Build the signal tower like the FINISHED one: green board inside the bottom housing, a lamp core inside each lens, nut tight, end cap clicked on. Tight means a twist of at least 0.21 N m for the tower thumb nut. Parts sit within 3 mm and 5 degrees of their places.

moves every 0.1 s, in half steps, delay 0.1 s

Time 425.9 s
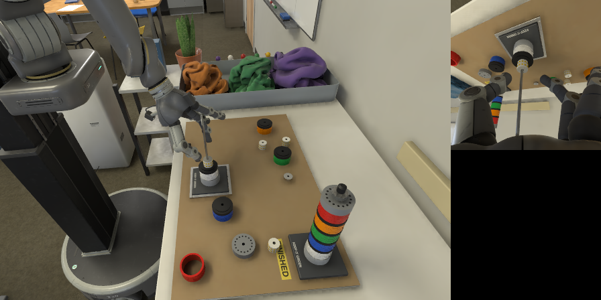C541 R473614390543589485534499594063t500456676i530624658m500543678r470622660e403462403

R514478497503504503500r500503497
R515478499501504504500r500505496
R514480497502504506500
R516480497501504504500r500504497
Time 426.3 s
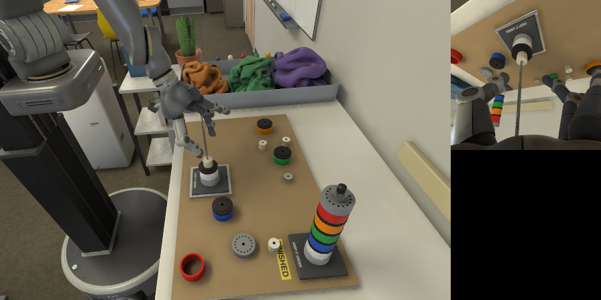C541 R476610389540590486536499593067t500454676i530624657m500544678r470622660e403460410

R514480497501504504500r500501499
R518478490504506505500
R525476479504508507500
R527478472505510509500e524508534
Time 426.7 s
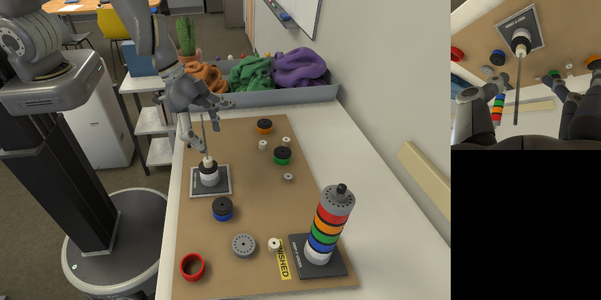C541 R480605388537592487540498592067t500454676i530624657m500544678r470624658e405459422

R525480473505510509500e521510518
R526482464506510511500r500502498e526514508
R533494441508514516500e551530496
R537512422511520520500e576548481
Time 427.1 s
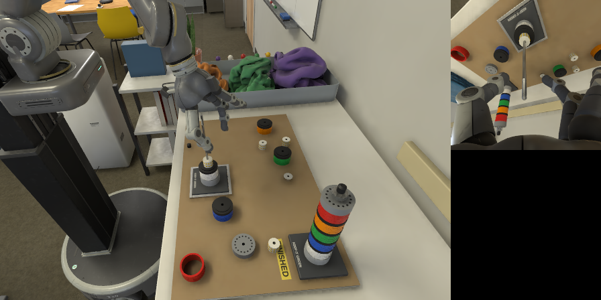C541 R486600380528595489548497588067t500454676i530624657m500544678r470623659e414464427

R528544419511522520500e587564469
R512568429511520520500e584572460
R499582446511518515500e572572457
R490588457509516514500r500503497
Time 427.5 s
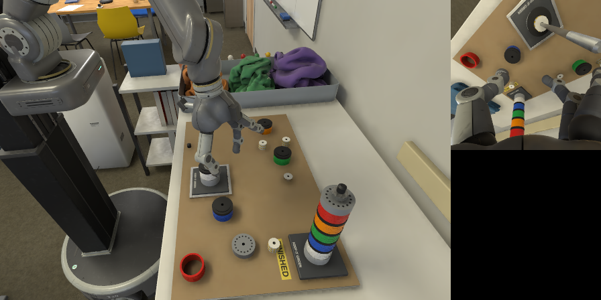C541 R491609365512599493560498580067t500454676i530624657m500544678r470623659e429475421

R485590467506512513500
R485584475505510509500
R486566484504508505500
R488542489503506503500
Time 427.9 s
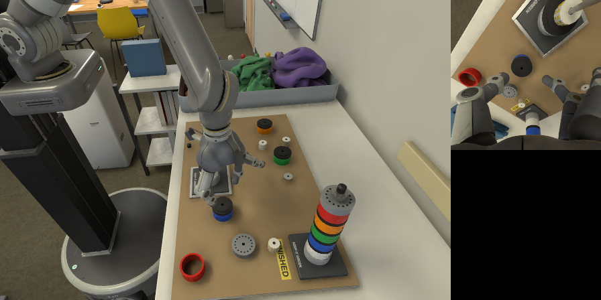C541 R488629357502600499568500573067t500454676i530624657m500544678r470622659e441491413

R494518496
R500504500
hold
hold
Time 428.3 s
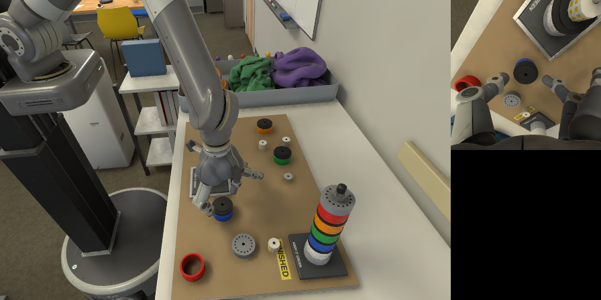C541 R487635356500600500570500571067t500454676i530624657m500544678r470622659e443495410

hold
R500516500
R500530500
R499536498
R499532498t500504500m500496500r500502498
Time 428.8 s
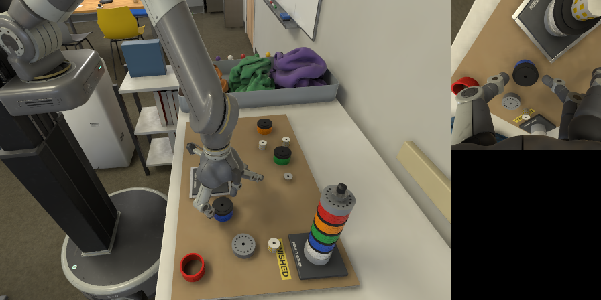C541 R487639356500600500570500571067t500454676i530624657m500544678r470622659e444498408

R498528501i500499501m500495500
R500522500t500503500i500501500m500497500e509516501
Rt500504499i500499501m500494499
R501502502t500501500i500501500m500499500r500504496
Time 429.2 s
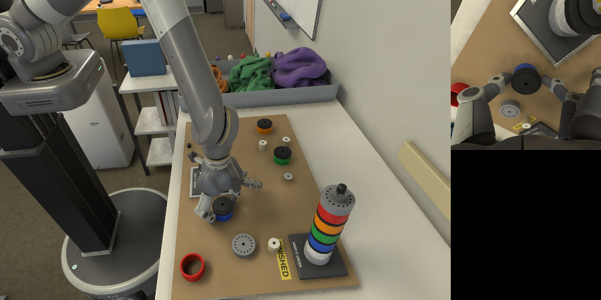C541 R487645356500600500570500571060t500457676i530625656m500540678r470621660e446501408

R498500501
Rt500504500i500502498m500496500r500503497
hold
Rt500505500m500495500
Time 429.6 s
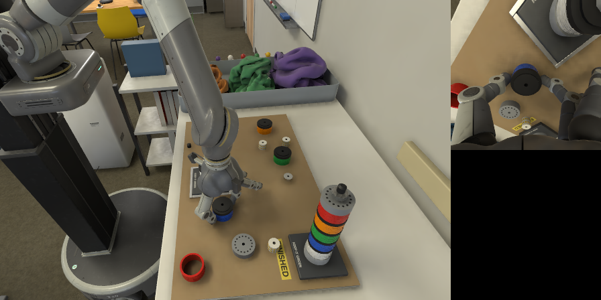C541 R487645356500600500570500571053t500460676i530625657m500536678r470621661e446501408

Rt500500501m500500501
Rt500505499i500497502m500492498r500503497
Rt500510498i500493506m500484496r500499501
Rt500514497i500493506m500478494r500495504
Ri500492506m500480495r500493506
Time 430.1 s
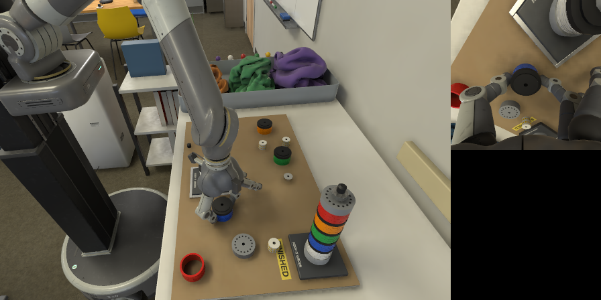C541 R487645356500600500570500571050t500461676i530620661m500534678r470618663e446501408

Rt500515497i500492506m500479495r500492506
Ri500492506r500493505
Ri500492505r500495503
Ri500492505m500479494
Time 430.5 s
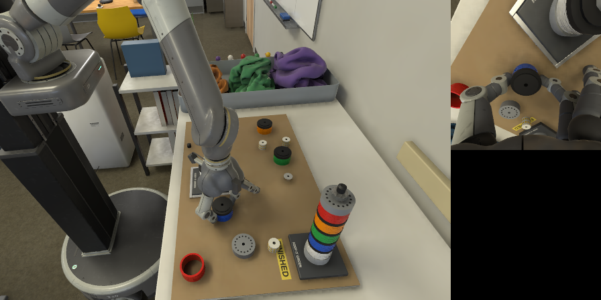C541 R487645356500600500570500571049t500462676i530612667m500535678r470609670e446501408

Ri500492505r500501499
R500494500i500492505
R500482500i500492505
R492476488
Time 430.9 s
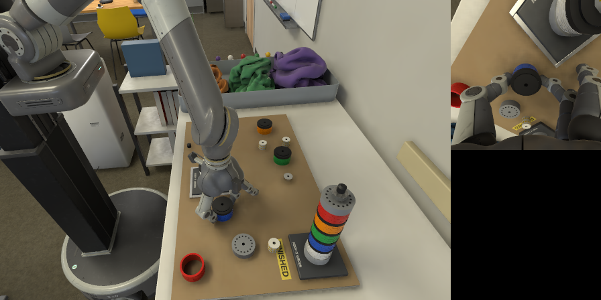C541 R487644356500600500570500571049t500462676i530603673m500535678r470603673e446501408

R478482465500502500500
R470492449500504500500
R470504449500506500500
R474510460
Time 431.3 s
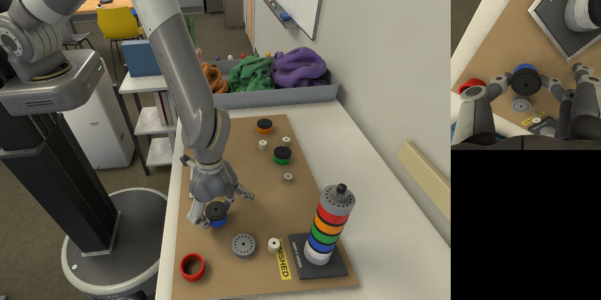C541 R482641348500600500572500570049t500462676i530598675m500535678r470603673e444499404

R481510475500504500500
R489510487t500507499m500489498r500502499
R494514496t500501500m500499500r500501500
R498512501t500498500m500501500
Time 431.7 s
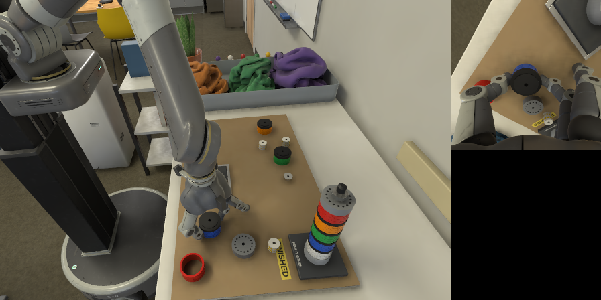C541 R478644343500600500573500568051t500461676i530598675m500535678r470604673e443501399

Rt500497500m500502500
Rt500496500m500503500r500499500
R500500500t500494500i500508496m500506500r500506496
Rt500495500i500515491m500506500r500514491
Rt500497500i500519487r500515490
